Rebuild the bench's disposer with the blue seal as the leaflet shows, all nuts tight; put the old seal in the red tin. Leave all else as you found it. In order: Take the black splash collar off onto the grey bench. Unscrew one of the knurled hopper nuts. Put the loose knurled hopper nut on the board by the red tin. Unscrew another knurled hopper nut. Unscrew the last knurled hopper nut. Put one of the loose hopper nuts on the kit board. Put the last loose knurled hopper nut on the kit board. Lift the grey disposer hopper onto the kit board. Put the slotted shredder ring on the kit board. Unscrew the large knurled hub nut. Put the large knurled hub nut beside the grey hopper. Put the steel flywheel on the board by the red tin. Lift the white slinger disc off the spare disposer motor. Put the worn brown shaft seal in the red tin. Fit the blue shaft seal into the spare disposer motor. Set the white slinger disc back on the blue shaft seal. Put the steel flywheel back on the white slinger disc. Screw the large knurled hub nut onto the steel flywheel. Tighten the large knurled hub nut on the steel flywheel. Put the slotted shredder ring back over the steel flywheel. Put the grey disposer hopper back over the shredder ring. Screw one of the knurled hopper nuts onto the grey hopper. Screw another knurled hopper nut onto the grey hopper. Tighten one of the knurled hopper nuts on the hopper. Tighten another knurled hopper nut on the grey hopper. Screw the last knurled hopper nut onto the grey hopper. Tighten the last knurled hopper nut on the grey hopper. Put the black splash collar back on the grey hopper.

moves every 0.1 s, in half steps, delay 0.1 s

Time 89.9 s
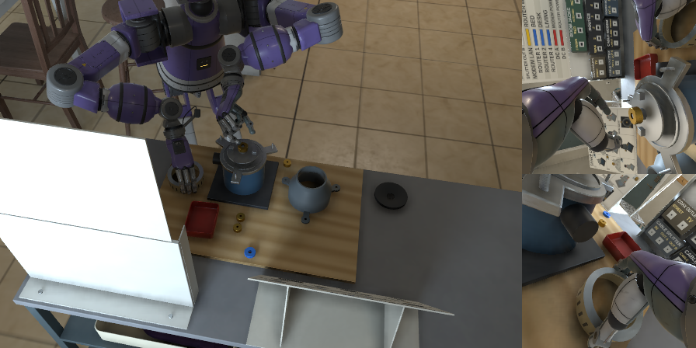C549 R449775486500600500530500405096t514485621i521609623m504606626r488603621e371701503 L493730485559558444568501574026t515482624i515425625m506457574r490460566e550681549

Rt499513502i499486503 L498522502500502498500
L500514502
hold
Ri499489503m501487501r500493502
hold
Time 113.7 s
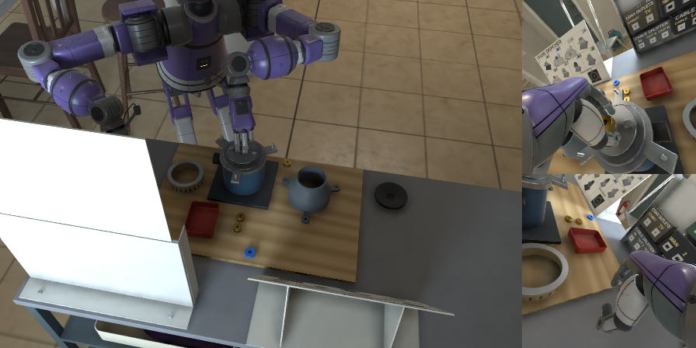C549 R418759469500600500554500416020t517522606i517571607m506543574r490540566e343703533 L493737487500600500479500598035t515476624i524427626m506427626r490460566e555694550

L534502519i499505499
L518500485i499506499
L503500452
L475502466i500501500m500499500e470494471
L454502499i500499500e470488473
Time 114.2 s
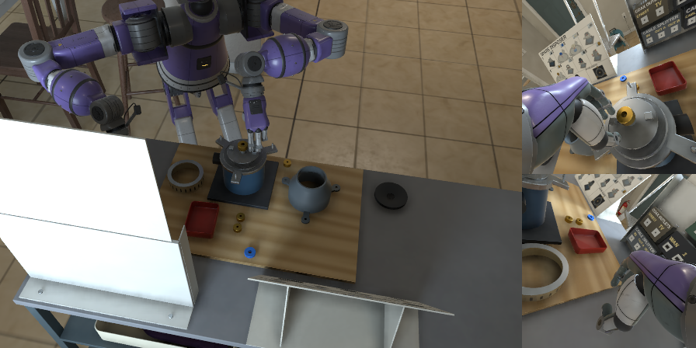C549 R418759470500600500554500416020t517522606i517571607m506543574r490540566e343703533 L497738484500600501479499598031t515476624i523431625m506430625r490460566e555694550

L462500511e480494483
hold
L500500500
hold
Lt500498500i500502500m500502500
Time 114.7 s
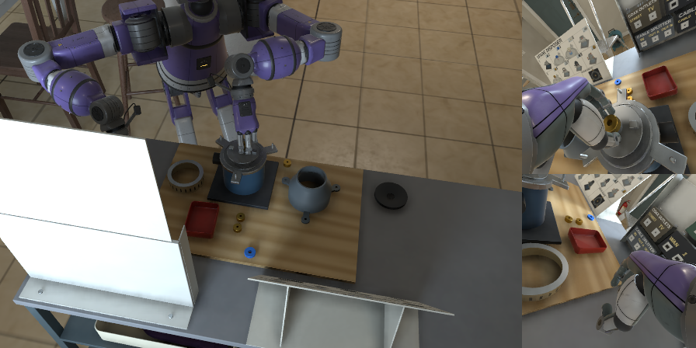C549 R418759470500600500554500416020t517522606i517571607m506543574r490540566e343702533 L493738485500600500478500598032t515477624i523430625m506429625r490460566e553693548

Lt500496500i500504500m500508500
Li500504500m500504500
Lt500497500i500504500m500505500
Lt500501500i500505500m500499500
Lt500499500i500501500m500501500
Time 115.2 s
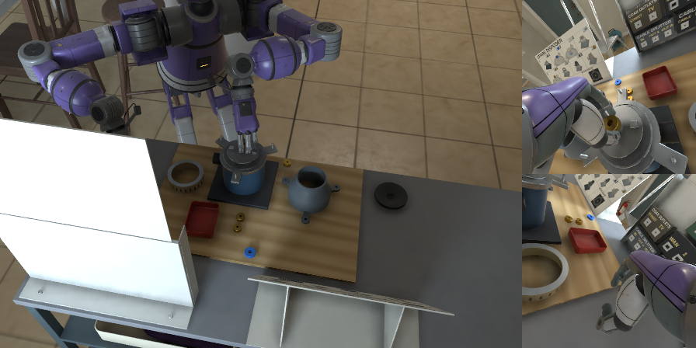C549 R418759470500600500554500416020t517522606i517571607m506543574r490540566e343702533 L493737485500600500478500598025t515474624i524434625m506434625r490460566e553693548

Lt501493499i500502499m500503499r500500499
Lt501489497i499503498m500505498r500500497
L500500500500498500500t501492498i499503499m500504499
L500498500500486500500t501492498i499504499r500500497
L498496500500474500500i500505499m500504498r500500497
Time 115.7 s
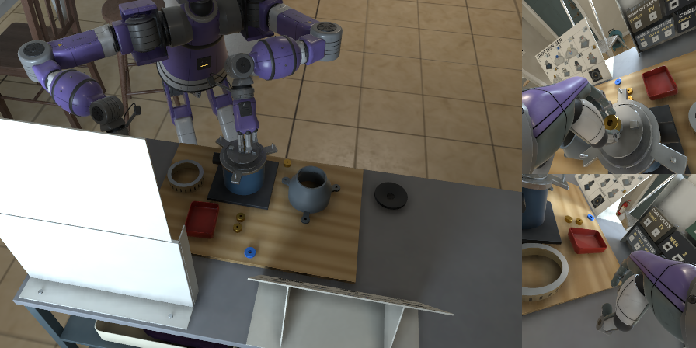C549 R418759470500600500554500416020t517522606i517571607m506543574r490540566e343702533 L493738485500600500477500597023t515472624i523434625m506435625r490460563e552693547

L498494500500468500500t500491498i500506499m500505498
L500494500500468500500r500500497
L500494500500470498500t501490498
L498494500500474498500t501489497i499506498m500506498r500499497
L498496500500484500500
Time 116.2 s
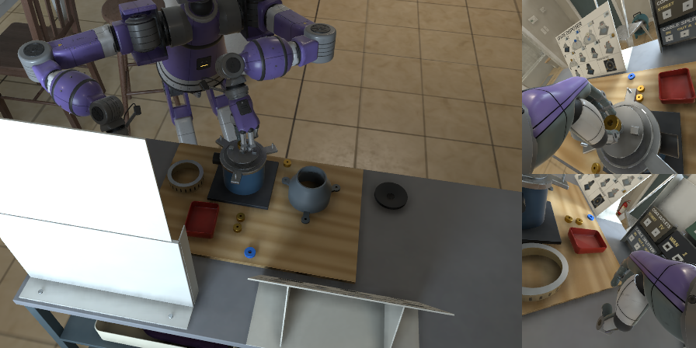C549 R418759470500600500554500416020t517522606i517571607m506543574r490540566e343702533 L493736485500600500450500587022t515472624i524435625m506435625r490460559e546692543

L502494498t501488497r500499498
L512482488500502500500r500499499
L524470473500506500500t502487497i499507499m499506498r500499499
L541484454500512500500t502486497r500499499e514488512
L558506436500516500500i499507498r500499499
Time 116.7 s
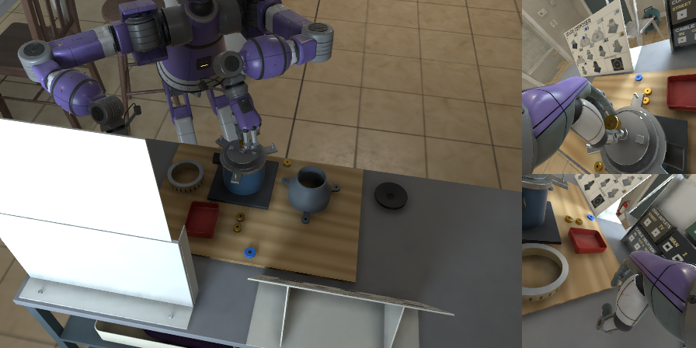C549 R418759470500600500554500416020t517522606i517571607m506543574r490540566e343702533 L496732481500600500449500586022t515472624i524435625m506435625r490458556e547690544

L563524431500516500500
L563534431498516500500
L556550438498516500500
L551562443498514500500
L551570445498512500500e499536496
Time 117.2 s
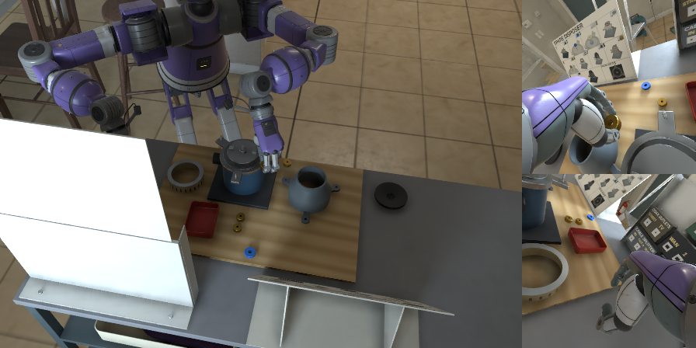C549 R418759470500600500554500416020t517522606i517571607m506543574r490540566e343703533 L512741463500600501462499593021t515471624i524434625m506436625r490457556e550698545

L548572447498512500500e493536493
L546572448498512500500e487538490
L548574447500514500500
L546572448498514500500
L544570450498512500500
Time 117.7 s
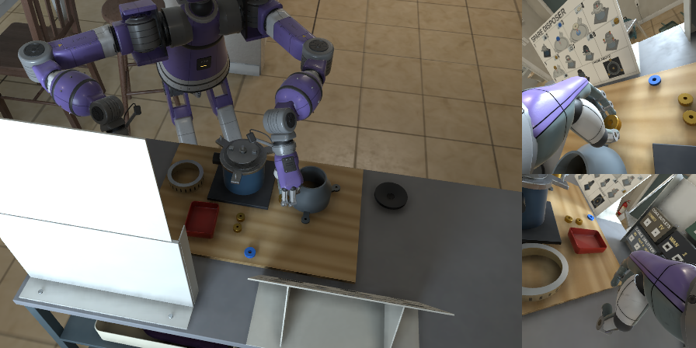C549 R418759470500600500554500416020t517522606i517571607m506543574r490540566e343703533 L526762447500600501474499597021t515471624i524435625m506436625r490457556e545708542

L532566464498508500500
L517558478498504500500
L507546491
L500532498
L498518500
